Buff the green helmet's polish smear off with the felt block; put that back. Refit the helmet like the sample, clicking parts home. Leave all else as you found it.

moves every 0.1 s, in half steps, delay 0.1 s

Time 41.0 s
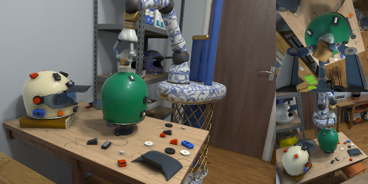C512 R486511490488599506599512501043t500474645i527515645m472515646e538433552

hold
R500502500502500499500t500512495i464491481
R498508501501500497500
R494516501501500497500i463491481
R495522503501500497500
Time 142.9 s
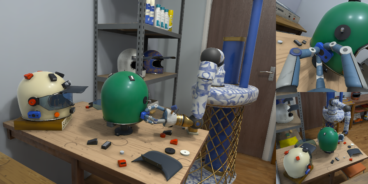C512 R515576477401490495496490599022t500484641i521501644m480501644e590503492

R474494530
hold
hold
R474492530
hold
R473492533
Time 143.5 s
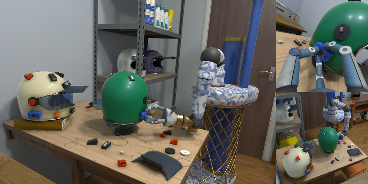C512 R515576477401490494495490599023t500483641i521499643m480499643e590503492

hold
R473492533t500520491i467494480m532494480
Rt500517493i471497484m528497484
Rt500513496i476499489m524499489
Rt500509498i480502492m519502492
R474492530t500506500i485505496m515505496
R474492530t500502501i490508498m509508498
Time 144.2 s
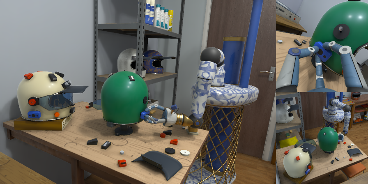C512 R516576478401490494495490599025t500481642i521499644m479499644e590502492

R474494530t500499503i494510500m505510500
hold
hold
R469496519m506505499
hold
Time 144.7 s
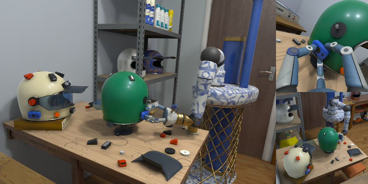C512 R516576480401490494495490599031t500474645i522504645m478505645e590502492

hold
R478498495t500505500i497502499m504502499
R485502474t500501500i500504500m500504500
R488502475t500494502i504506501m496506501
R493502486t500490503i504506501m495506501
R504502494t500491503i504507501m496506501
